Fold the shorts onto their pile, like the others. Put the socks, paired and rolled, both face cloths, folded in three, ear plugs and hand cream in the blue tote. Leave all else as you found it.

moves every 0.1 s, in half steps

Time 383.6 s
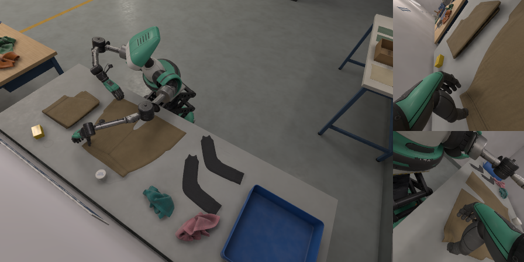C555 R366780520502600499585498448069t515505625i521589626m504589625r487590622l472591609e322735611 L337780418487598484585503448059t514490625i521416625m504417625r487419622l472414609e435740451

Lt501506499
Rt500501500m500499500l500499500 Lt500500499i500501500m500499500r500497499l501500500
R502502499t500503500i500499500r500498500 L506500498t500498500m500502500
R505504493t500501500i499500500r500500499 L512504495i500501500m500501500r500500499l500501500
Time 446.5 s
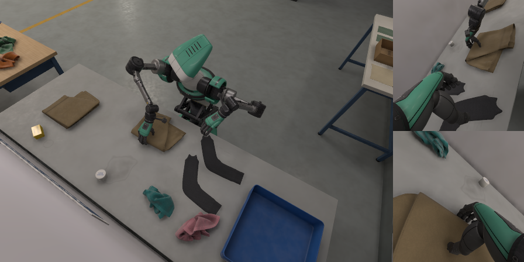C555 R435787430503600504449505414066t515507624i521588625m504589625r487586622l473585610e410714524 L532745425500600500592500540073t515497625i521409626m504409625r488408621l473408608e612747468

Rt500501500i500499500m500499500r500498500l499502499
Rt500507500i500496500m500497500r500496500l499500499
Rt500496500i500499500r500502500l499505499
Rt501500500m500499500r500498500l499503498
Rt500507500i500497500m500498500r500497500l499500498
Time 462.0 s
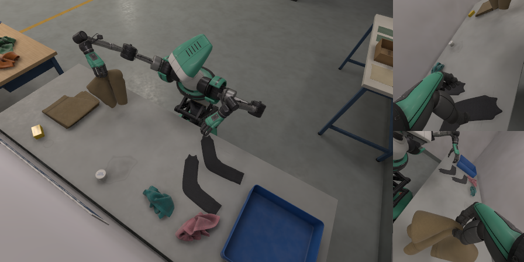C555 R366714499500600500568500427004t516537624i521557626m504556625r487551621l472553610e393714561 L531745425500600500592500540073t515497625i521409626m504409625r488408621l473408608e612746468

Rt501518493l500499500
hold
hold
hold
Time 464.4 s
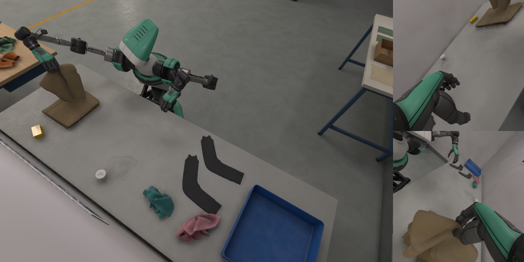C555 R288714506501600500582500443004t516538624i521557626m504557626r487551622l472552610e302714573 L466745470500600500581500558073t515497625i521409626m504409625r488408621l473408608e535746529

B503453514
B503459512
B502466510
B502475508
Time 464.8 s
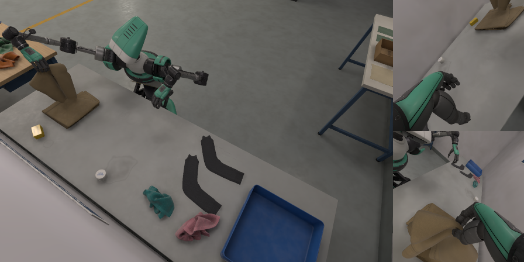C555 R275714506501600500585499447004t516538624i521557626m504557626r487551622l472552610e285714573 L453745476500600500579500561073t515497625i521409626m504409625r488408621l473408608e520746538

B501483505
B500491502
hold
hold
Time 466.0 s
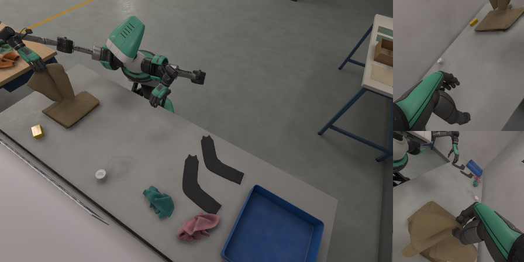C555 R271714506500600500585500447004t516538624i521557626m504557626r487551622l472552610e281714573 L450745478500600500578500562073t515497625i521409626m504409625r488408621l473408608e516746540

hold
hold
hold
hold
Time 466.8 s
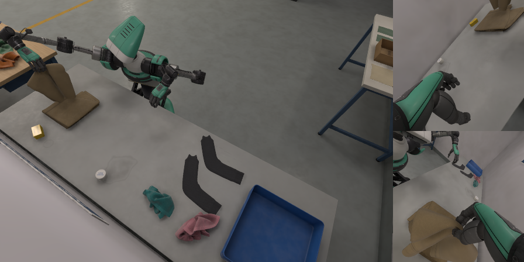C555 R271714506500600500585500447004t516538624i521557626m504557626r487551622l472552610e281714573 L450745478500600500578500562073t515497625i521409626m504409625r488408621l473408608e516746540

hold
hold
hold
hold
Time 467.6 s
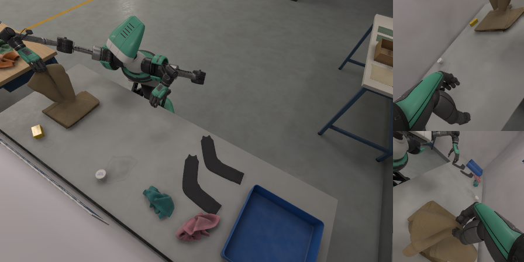C555 R271715506500600501585500447004t516538624i521557626m504557626r487551622l472552610e281715573 L450745478500600500578500562073t515497625i521409626m504409625r488408621l473408608e516746540

R501518492501500502500
R502522493501500504500
R502524493501500504500
R503524495501500504500
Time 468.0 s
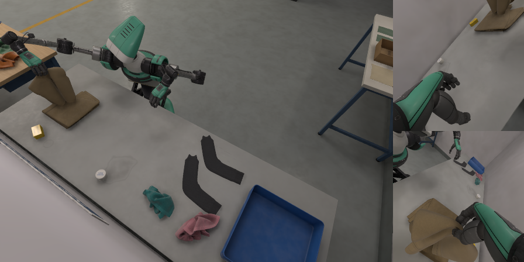C555 R271720504498600501585503447004t516538624i521557626m504557626r487551622l472552610e279718574 L450745478500600500578500562073t515497625i521409626m504409625r488408621l473408608e516746540

R505524493504500505500
R509524492504502505500
R515524490502502506500
R521526488504500507500
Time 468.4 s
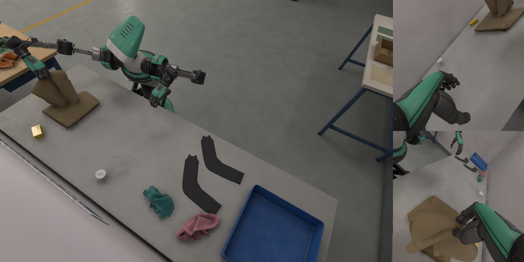C555 R273726502494600504584507447004t516538624i521557626m504557626r487551622l472552610e277720575 L450745478500600500578500562073t515497625i521409626m504409625r488408621l473408608e516746540

R526528484505500509500
R533528480505500509500e500502500
R537528479505500509500e502498496
R539528478506500508500e505496493
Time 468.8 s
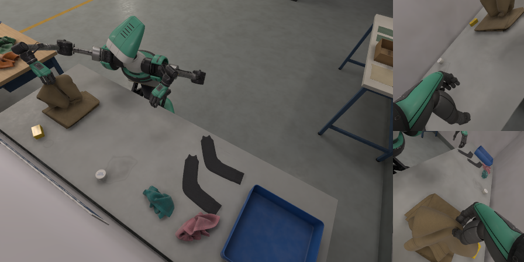C555 R280732498487599508584515448004t516538624i521557626m504556625r487551622l472552610e277721575 L450745478500600500578500562073t515497625i521409626m504409625r488408621l473408608e516746540

R539530478508500509500e505500490
R537530479506500510500
R534532479506500510500
R533534480505500509500
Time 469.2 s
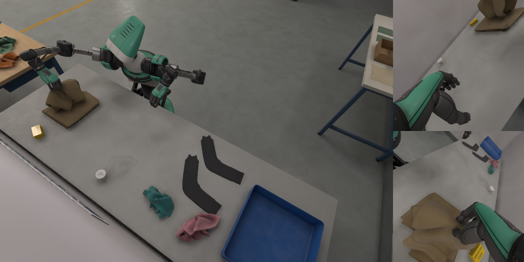C555 R287739493480597513583524449004t516538624i521557626m504556625r487551622l472552610e278721572 L450745478500600500578500562073t515497625i521409626m504409625r488408621l473408608e516746540

R533536480505500509500
R536538480506500510500
R537540479507500512500
R536542480507500512500
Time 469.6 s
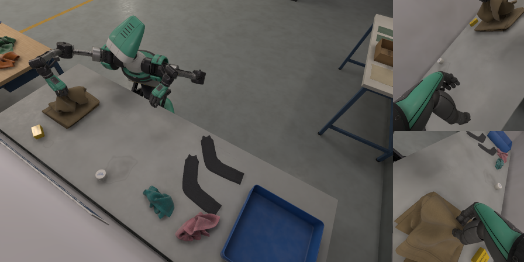C555 R294748489472594518580533450004t516538624i521557626m504556625r487551622l472552610e280721568 L450745478500600500578500562073t515497625i521409626m504409625r488408621l473408608e516746540

R533540480506500510500e513494478
R531538481506502510500
R528532484503502510500
R522526489504500507500
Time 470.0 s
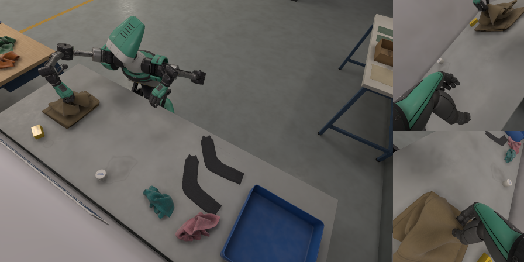C555 R301756485465591522577541452004t516538624i521557626m504556625r487551622l472552610e282720563 L450745478500600500578500562073t515497625i521409626m504409625r488408621l473408608e516746540

R515518493502500506500
R507510496
R503502500500500500500
hold
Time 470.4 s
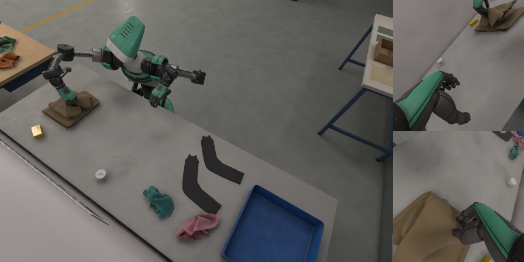C555 R303759484463590523576544452004t516538624i521557626m504556625r487551622l472552610e283721561 L450745478500600500578500562073t515497625i521409626m504409625r488408621l473408608e516746540

hold
hold
hold
R498498501
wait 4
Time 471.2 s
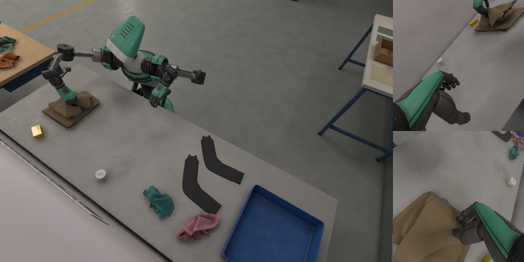C555 R303759484463590523576544452004t516538624i521557626m504556625r487551622l472552610e283721561 L450745478500600500578500562073t515497625i521409626m504409625r488408621l473408608e516746540

R502506499503500503500
R505514496504500505500
R509520495504500507500
R510524494505500509500
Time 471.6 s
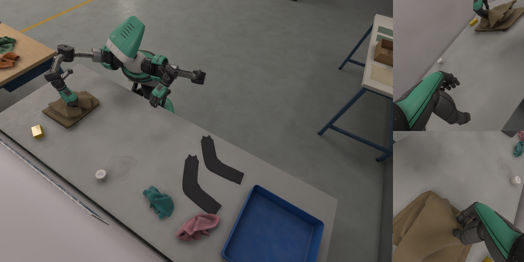C555 R304762483459588525574548454004t516538624i521557626m504556625r487551622l472552610e284721560 L450745478500600500578500562073t515497625i521409626m504409625r488408621l473408608e516746540

R510526494506500510500
R510528494506500510500
R512526493506500510500
R510524494505500509500e514494486
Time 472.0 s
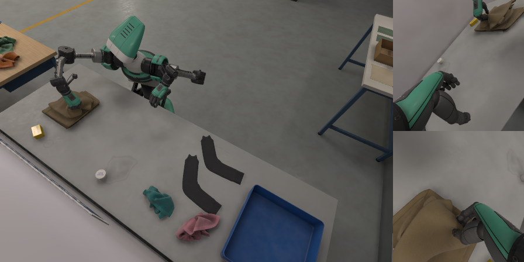C555 R306768482453583530570556456004t516538624i521557626m504556625r487551622l472552610e287722556 L450745478500600500578500562073t515497625i521409626m504409625r488408621l473408608e516746540

R509518495504500507500
R506512498502500506500
hold
R501502502
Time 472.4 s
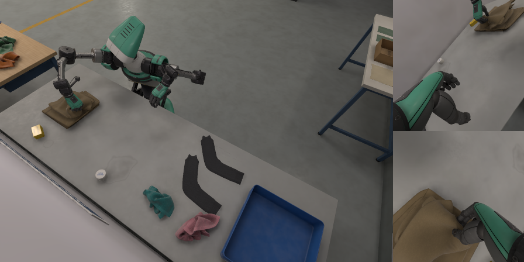C555 R307770482450581531569559457004t516538624i521557626m504556625r487551622l472552610e289721554 L450745478500600500578500562073t515497625i521409626m504409625r488408621l473408608e516746540

hold
hold
R500498500
R500488500e496510495 L501490502e501490504
R501474502e495514494 L501474504e502472509
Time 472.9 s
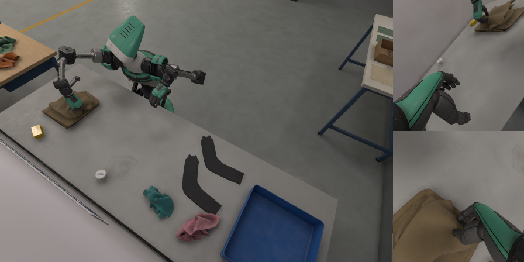C555 R307769482450581531569559457004t516538624i521557626m504556625r487551622l472552610e288722554 L450744478500600500578500562073t515497625i521409626m504409625r488408621l473408608e516746540

R501458504e499504496 L500460506497500500500e503454513
R501450504498500501500e506490498 L502452506e504444515
R500444503e512482498 L503444503e502440509
R500440500e515478496 L501440502e500440503
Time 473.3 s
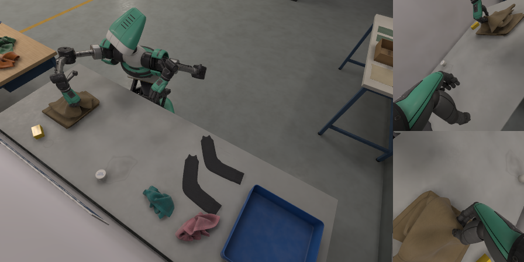C555 R307758482450581530568558456004t516538624i521557626m504556625r487551622l472552610e289720553 L450734479500600499578501562073t515497625i521409626m504409625r488408621l473408608e517734543

R500450500e516476497 L500450500e500446506
R502460499e516472500 L499462498e502452509
R500462500e516474500 L500464500e502454509
R500462500e514474501 L501464502e501456507
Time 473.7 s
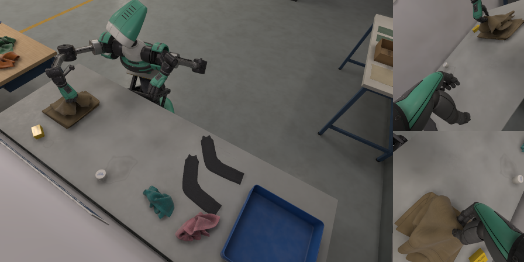C555 R307748482450581531568559457004t516538624i521557626m504556625r487551622l472552610e292715553 L450724479500600499578500562073t515497625i521409626m504409625r488408621l473408608e517723544

R502464499e514474501 L500464500e501458507
R502468499e514476501 L499468498e500460506
R502468499e514476501 L500468500e501462504
R500470500e514478501 L500470500e501466504
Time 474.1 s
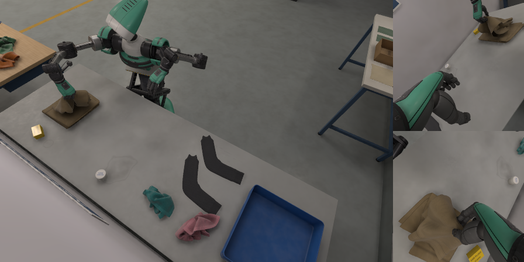C555 R307741482450581531568559457004t516538624i521557626m504556625r487551622l472552610e295709553 L450717478500600499578500562073t515497625i521409626m504409625r488408621l473408608e517714545

R500470500e514478501 L500472500e500468503
R502470499e516478500 L500472500e498470501
R502470499e517480499 L502470499e499472498
R500470500e519482497 L502470499e495476494
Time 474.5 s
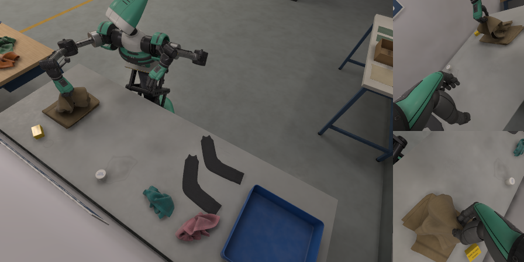C555 R307735482450581531568559457004t516538624i521557626m504556625r487551622l472552610e298705552 L450710478500600499578500562073t515497625i521409626m504409625r488408621l473408608e517708545

R502476499e520482499 L499476498502500499500e496478495
R499486498e516492497 L499488498e497484497
R500498500502498499500e510506497 L500498497e500496497
hold
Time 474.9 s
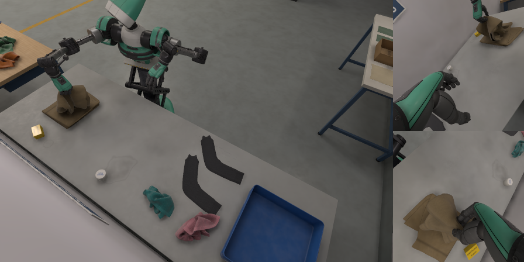C555 R307733482450581531569559457004t516538624i521557626m504556625r487551622l472552610e302703552 L450707478500600500578500562073t515497625i521409626m504409625r488408621l473408608e516704545

hold
hold
hold
hold
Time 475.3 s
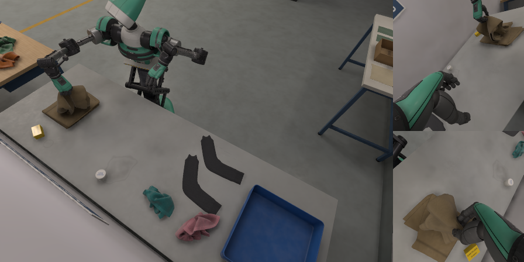C555 R307733482450581531569559458004t516538624i521557626m504556625r487551622l472552610e302704552 L450708477500600500578500562073t515497625i521409626m504409625r488408621l473408608e516705544

R500496500 B501501500
B504509501
B508521504
B513534506
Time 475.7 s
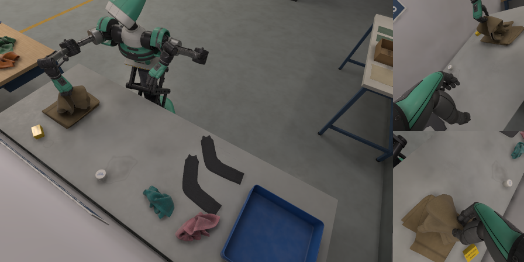C555 R310733479451581530570558458004t516538624i521557626m504556626r487551622l472552610e305704548 L452707476501600500578499562073t515497625i521409626m504409625r488408621l473408608e520705542

B518544507
B521552508
B522556509
B522555509
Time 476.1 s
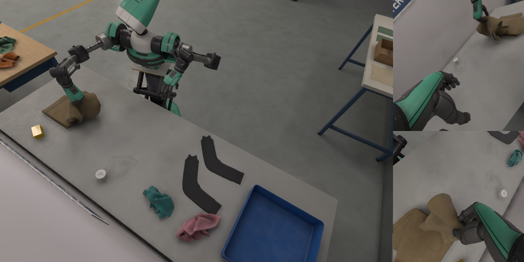C555 R333733462449581530570559460004t516538624i521557626m504556626r487551622l472552610e325704532 L476708462500600500577500564073t515497625i521409626m504409625r488408621l473408608e539705531

B520551508
B518544507
B514535505
B509522504
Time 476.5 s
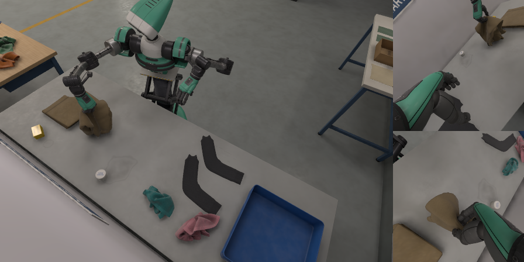C555 R352733447448581529571559461004t516538624i521557626m504556626r487551622l472552610e343703518 L495708450500600501575500566073t515497625i521409626m504409625r488408621l473408608e557705521

L492496506
hold
hold
hold
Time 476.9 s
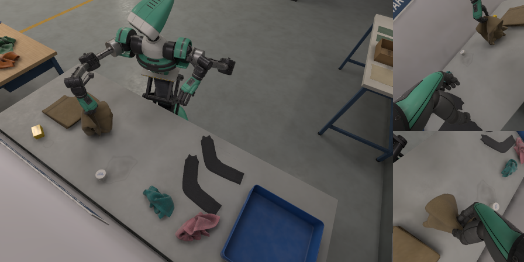C555 R353733447449581528571559461004t516538624i521557626m504556626r487551622l472552610e345703516 L496707450500600500575500566073t515497625i521409626m504409625r488408621l473408608e559705520

hold
hold
hold
hold
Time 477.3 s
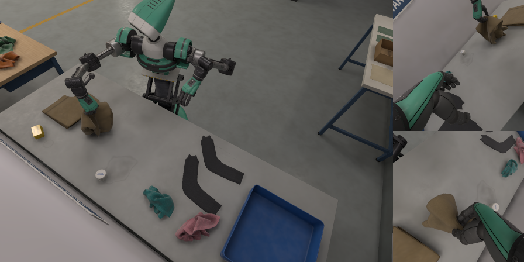C555 R354733446448581528571559461004t516538624i521557626m504556626r487551622l472552610e345704516 L497708449500600500575500566073t515497625i521409626m504409625r488408621l473408608e559705520

hold
hold
hold
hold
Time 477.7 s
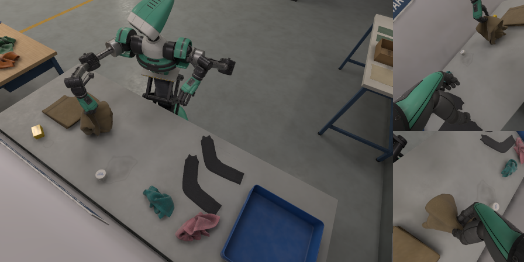C555 R354733446449581528571559461004t516538624i521557626m504556626r487551622l472552610e345703516 L497708450500600500575500566073t515497625i521409626m504409625r488408621l473408608e559705520

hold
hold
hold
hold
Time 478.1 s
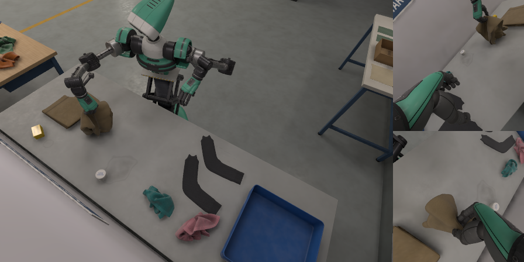C555 R354733446449581528571559461004t516538624i521557626m504556626r487551622l472552610e345703516 L497708450500600500575500566073t515497625i521409626m504409625r488408621l473408608e559705520

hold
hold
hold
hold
